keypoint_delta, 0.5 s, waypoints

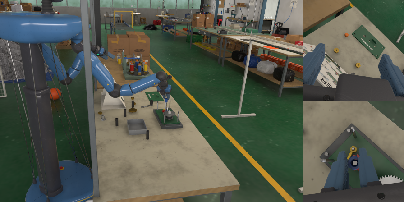R 129 662 1744, 23 83 50, 90 0 -43, 21. L -340 463 2119, 70 54 47, 67 -25 -70, 94. Base. Camera 1621, 1 37 93, 100 -3 0

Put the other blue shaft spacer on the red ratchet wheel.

R499555500520500490482500508 L500500500 B500500500
